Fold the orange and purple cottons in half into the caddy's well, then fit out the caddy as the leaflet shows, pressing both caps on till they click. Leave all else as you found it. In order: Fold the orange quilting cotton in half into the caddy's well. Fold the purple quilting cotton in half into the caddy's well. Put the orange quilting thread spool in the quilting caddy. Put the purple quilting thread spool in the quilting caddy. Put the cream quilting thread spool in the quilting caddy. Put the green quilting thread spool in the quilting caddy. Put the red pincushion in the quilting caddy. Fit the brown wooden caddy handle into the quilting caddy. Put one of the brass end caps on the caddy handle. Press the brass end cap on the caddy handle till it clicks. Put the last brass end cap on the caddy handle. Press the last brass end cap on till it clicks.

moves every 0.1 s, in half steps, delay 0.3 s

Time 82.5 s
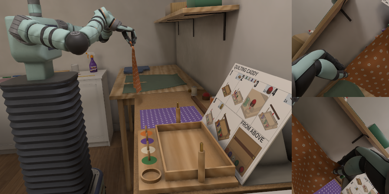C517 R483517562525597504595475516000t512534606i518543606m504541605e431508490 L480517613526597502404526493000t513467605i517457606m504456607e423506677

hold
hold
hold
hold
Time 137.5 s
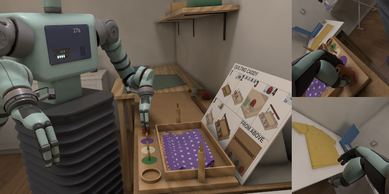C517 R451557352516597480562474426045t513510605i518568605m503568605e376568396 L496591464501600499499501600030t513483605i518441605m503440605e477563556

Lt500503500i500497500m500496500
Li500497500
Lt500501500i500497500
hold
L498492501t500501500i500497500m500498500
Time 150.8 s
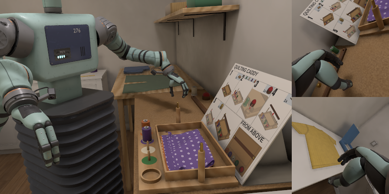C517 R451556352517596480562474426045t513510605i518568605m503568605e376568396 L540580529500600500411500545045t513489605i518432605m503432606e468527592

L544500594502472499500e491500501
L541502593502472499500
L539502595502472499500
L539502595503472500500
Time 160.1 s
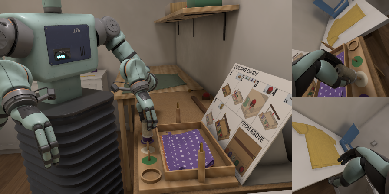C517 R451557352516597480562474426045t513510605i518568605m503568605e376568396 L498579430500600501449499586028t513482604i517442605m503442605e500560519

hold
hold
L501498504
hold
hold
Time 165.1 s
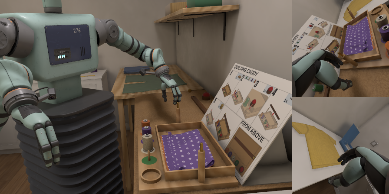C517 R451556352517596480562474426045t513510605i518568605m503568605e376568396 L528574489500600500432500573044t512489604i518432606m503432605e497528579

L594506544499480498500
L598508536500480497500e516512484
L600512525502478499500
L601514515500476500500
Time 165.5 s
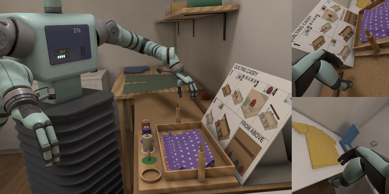C517 R451556352516596480562474426045t513510605i518568605m503568605e376568396 L548575501500600500422500563045t512490604i518432606m503432605e498521582

L599516506500476500500
L598518497502476499500
L582518489502480499500
L559516486500484497500
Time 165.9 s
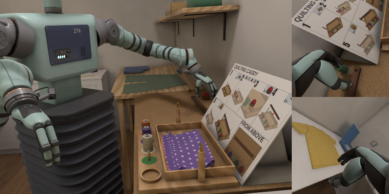C517 R451556352516596480562474426045t513510605i518568605m503568605e376568396 L571579505499600499413500549045t512490604i518432606m503432605e504526574

L534510489500490497500
hold
L498498497
hold
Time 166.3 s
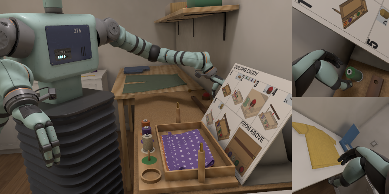C517 R451557352516597480562474426045t513510605i518568605m503568605e376568396 L586583503500600500407500538045t512490604i518432606m503432605e511532563

hold
L499498498
L499500498
L500512497
L500526497500498500500
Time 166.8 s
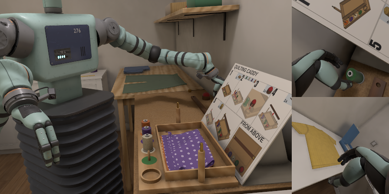C517 R451556352516596480562474426045t513510605i518568605m503568605e376568396 L586583503500600500407500538045t512490604i518432606m503432605e511532563

L499536496
L499540498
L497536500
L497528500
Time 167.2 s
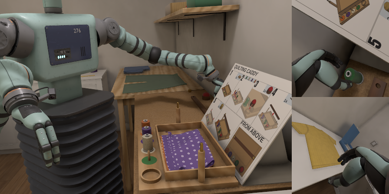C517 R451556352516597480562474426045t513510605i518568605m503568605e376568396 L586586502500600500407500537045t512490604i518432606m503432605e511534562

L497516500
hold
hold
Lt500497500i500503500m500503500
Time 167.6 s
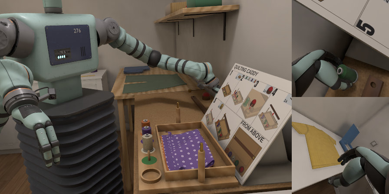C517 R451556352516597480562474426045t513510605i518568605m503568605e376568396 L586595502500600500407500537045t512490604i518432606m503432605e510538559

Lt500495500i500505500m500505500
Lm500505500
Lt500495500i500506500m500505500
Lt500496500i500506500m500505500
Lt500496500i500506500m500505500
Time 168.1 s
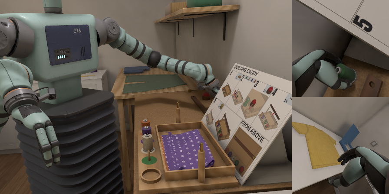C517 R451556352516597480562474426045t513510605i518568605m503568605e376568396 L586596502500600500407500537039t512487605i518435606m503435605e510538559

Lt500496500m500505500
Lt500501500i500501499m500505500
Lt500498500i500504499m500501500
Lt501493499i500506499
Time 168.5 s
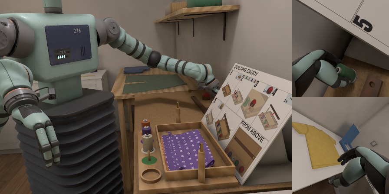C517 R451556352516597480562474426045t513510605i518568605m503568605e376568396 L586595502500600500407500537030t512484605i518440606m503441605e510538559

Lt501486498i500509499m500501499
Lt501484497i500510498m500503499
Lt501486497
Lt502485497i499511497m500505499
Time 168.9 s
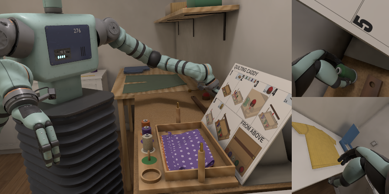C517 R451556352516597480562474426045t513510605i518568605m503568605e376568396 L586595502500600500407500537029t512484605i518442606m503442605e510538559

hold
hold
hold
hold
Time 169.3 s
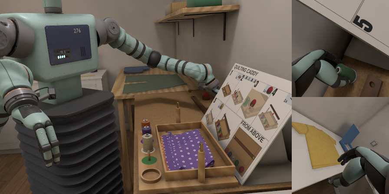C517 R451556352516597480562474426045t513510605i518568605m503568605e376568396 L586595502500600500407500537028t512482605i518442606m503442605e510538559

L496496498
hold
hold
hold
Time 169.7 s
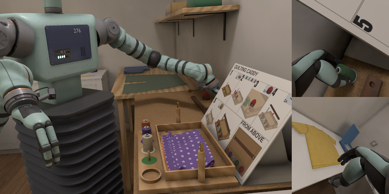C517 R451556352516597480562474426045t513510605i518568605m503568605e376568396 L586595502500600500407500537028t513483605i518442606m503443605e510538559

L486476505
L473454507
L450438508500502500500
L430430508
L417426500500504500500
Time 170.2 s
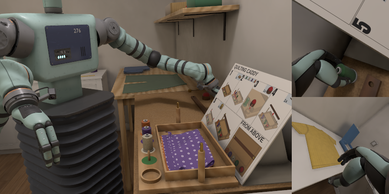C517 R451557352516597480562474426045t513510605i518568605m503568605e376568396 L584592503500600500407500537028t513483605i518442606m503443605e509536562

L411430491
L409436478501506502500
L411440467500508503500
L411444457500508503500
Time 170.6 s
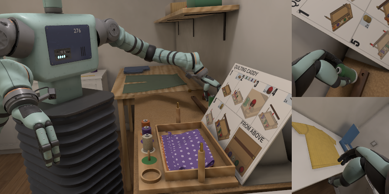C517 R451556352516596480562474426045t513510605i518568605m503568605e376568396 L569578503501600500408501539028t513483605i518442606m503443605e504528574

L412450447501508502500
L416456439500508500500
L419462432498510501500e530520459
L421470426500512503500e538532442
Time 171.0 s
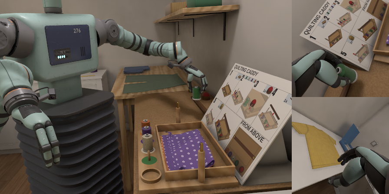C517 R451557352516597480562474426045t513510605i518568605m503568605e376568396 L550566496501600500410500543028t513483605i518442606m503443605e504523576

L426476418500514503500
L429482413498514501500
L434488409500514500500
L439494409500516500500
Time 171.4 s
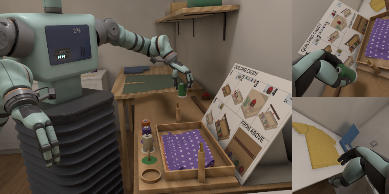C517 R451556352516596480562474426045t513510605i518568605m503568605e376568396 L535560483500600500413500549028t513483605i518442606m503443605e510527568

L442498406498518501500
L444504405498518501500e509538391
L448512405500518500500e499536393
L454518406498520501500e491530404
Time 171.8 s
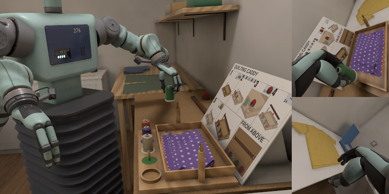C517 R451557352516597480562474426045t513510605i518568605m503568605e376568396 L520558463501600500419500558028t513483605i518442606m503443605e519535546

L458522405498522501500e487524414
L461530405498522501500e482518422
L465538408498522501500
L470548416497524500500
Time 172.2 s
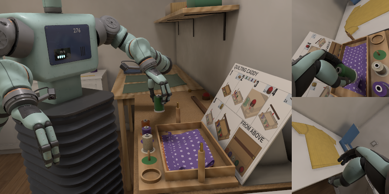C517 R451557352516597480562474426045t513510605i518568605m503568605e376568396 L509561442500600501428500569028t513483605i518442606m503443605e519542523

L477556428497524500500
L487554453497520500500t500485496m501504498
L496544476498514501500
L500526493
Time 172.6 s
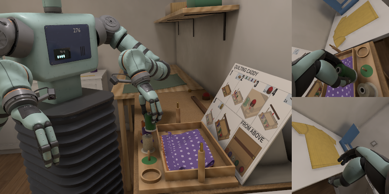C517 R451557352516597480562474426045t513510605i518568605m503568605e376568396 L501570421500600501441499581028t513483605i518442606m503443605e515545507

hold
L500498503
L500496503497500500500
Lt503485497
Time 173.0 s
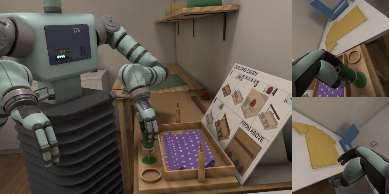C517 R451557352516597480562474426045t513510605i518568605m503568605e376568396 L499579414500600501450499587028t511483604i518442606m504442605e513547503

hold
hold
hold
L500498503
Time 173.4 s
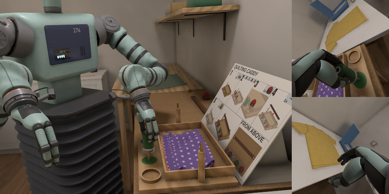C517 R451557352516597480562474426045t513510605i518568605m503568605e376568396 L499579414500600500450500587028t512483604i518442606m504442605e513547504

L501498504
hold
hold
hold
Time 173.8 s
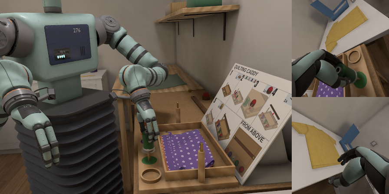C517 R451557352516597480562474426045t513510605i518568605m503568605e376568396 L499580414500600500450500587028t512483604i518442606m504443605e513547504

L500500503500500503500
L498504504498500504500
L498506504
L498508504498500501500
L500512503
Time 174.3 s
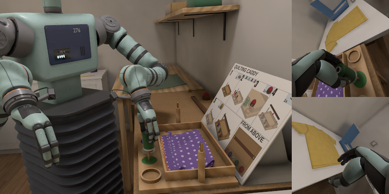C517 R451557352516597480562474426045t513510605i518568605m503568605e376568396 L499580414499600499450500587028t513483604i518442606m504443605e513547505

L500516503
L498520501
L498526501
L500530503
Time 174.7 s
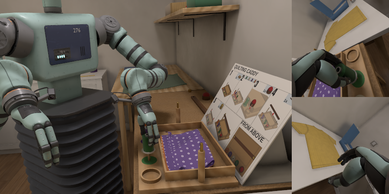C517 R451557352516597480562474426045t513510605i518568605m503568605e376568396 L499584415498600499450500587028t513483604i518442606m504443605e512548506

L500528503
L498516501
L498502501
hold
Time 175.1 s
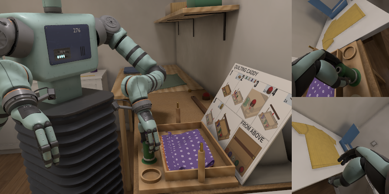C517 R451557352516597480562474426045t513510605i518568605m503568605e376568396 L499590415498600499450500587028t513483604i518442606m504443605e511550507

hold
Lt501489498i500508498m500503499
Lt500496500i500503500m500501500
Lt500501500i500499500m500499500
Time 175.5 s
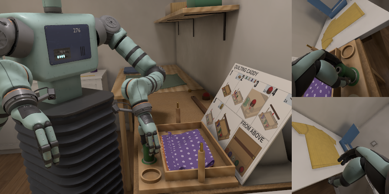C517 R451557352516597480562474426045t513510605i518568605m503568605e376568396 L499591414498600499450500587028t513483604i518442606m504443605e510551507

Lt500501500i500499500
Lt500501500i500498500m500498500
Lt500502500i500498500m500497500
Lt500504500i500496500m500496500
Lm500496500
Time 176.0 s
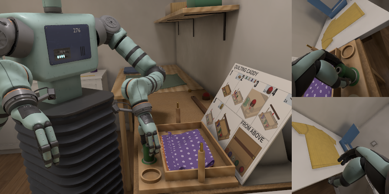C517 R451557352516597480562474426045t513510605i518568605m503568605e376568396 L499591414498600499450500587032t512485605i518440606m504441605e510551507

Lt501500500i500496500m500497500
hold
L500494503t501500500i499498499m500497500
L500474503t500501500i499498499e510490498
L501454504e517484496
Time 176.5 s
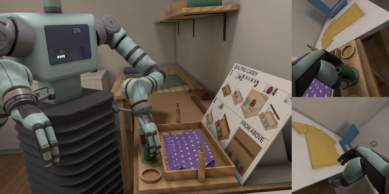C517 R451557352516597480562474426045t513510605i518568605m503568605e376568396 L499591414498600499450500587039t513488605i518436606m504436605e510551507

L510448522500492500500t500502500i500498500m500498500
L521452544500482500500t500502500i500498500m500497500
L533466568500476500500
L545480586502472499500t500502500i500498500
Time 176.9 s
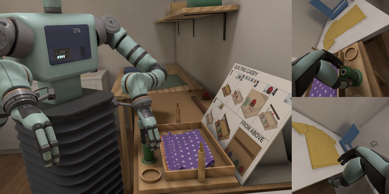C517 R451557352517597480562474426045t513510605i518568605m503568605e376568396 L500583416498600498448501585042t513488605i517433605m504433605e512548508

L549490595502470499500
L549496595503470500500t500502500i500498500m500498500e504492583
L549498595503470500500e502486584
L548498596502470499500t500502500i500498500e497482587
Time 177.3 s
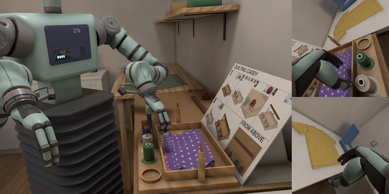C517 R451557352517597480562474426045t513510605i518568605m503568605e376568396 L509578433499600498432501573046t513490605i517431605m504431605e514549522

L548500596502472499500
L549502595502474499500t500502500m500499500
L548502593502474499500i500499500
L546502594502476499500i500498500m500498500
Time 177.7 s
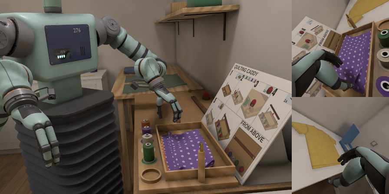C517 R451557352516597480562474426045t513510605i518568605m503568605e376568396 L519578451499600498419500559049t513492605i517429605m504429605e514546536

L546502594500476500500t500501500
L548502593500476500500t500502500m500498500e485446574
L548502593503478500500
L546502594503480500500i500499500m500498500
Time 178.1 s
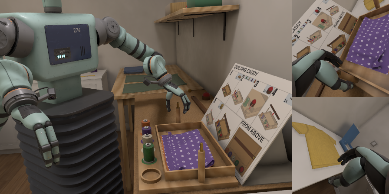C517 R451557352516597480562474426045t513510605i518568605m503568605e376568396 L531579474499600498408500540053t513493605i518428605m504428605e510536560

L546502594502480499500
L545504593502480499500t500502500i500498500
L545504593502482499500
L545502593502484499500i500498500m500499500
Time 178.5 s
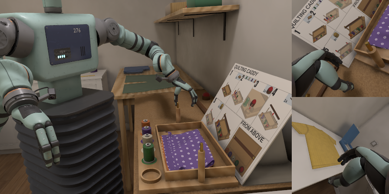C517 R451556352516597480562474426045t513510605i518568605m503568605e376568396 L542580495499600499403499525056t513495605i518427605m504426605e506523574

L545502593502484499500
L545502593502484499500e488438521
L545502593502484499500
L545502593502486499500
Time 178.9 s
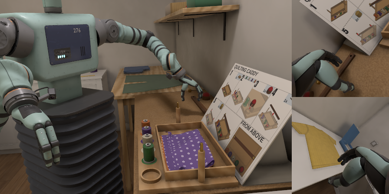C517 R451556352516597480562474426045t513510605i518568605m503568605e376568396 L553582515499600499401499512058t513496605i518425605m504425605e502509582

L545504593500486500500
L545504593502488499500
L544502594502488499500
L544502594502488499500
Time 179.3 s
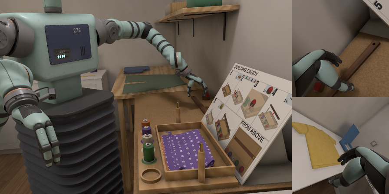C517 R451557352516597480562474426045t513510605i518568605m503568605e376568396 L562583533499600500400499503059t513496605i518425605m504425605e500501584

L542504592502490499500
L542504592502492499500
L543502590502492499500
L540502585502494499500
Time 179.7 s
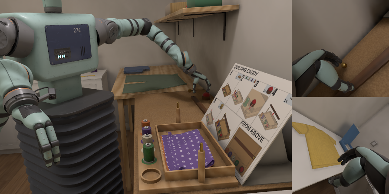C517 R451556352516597480562474426045t513510605i518568605m503568605e376568396 L573585554499600500400499494059t513496605i518425605m504425605e500496584

L531504566500496497500
L519504545
L509500523502498499500
hold
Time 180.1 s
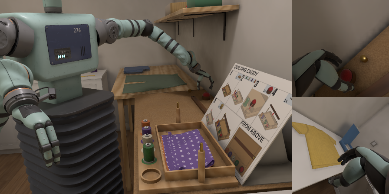C517 R451556352516596480562474426045t513510605i518568605m503568605e376568396 L583586574500600499401500489059t513496605i518425605m504425605e501499583

hold
hold
L497498500
L497500500
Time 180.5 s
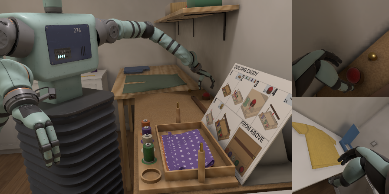C517 R451556352516596480562474426045t513510605i518568605m503568605e376568396 L585587577500600500401500488059t513496605i518425605m504425605e502500583

L499512498
L501526494
L501534494500500500500
L499538498
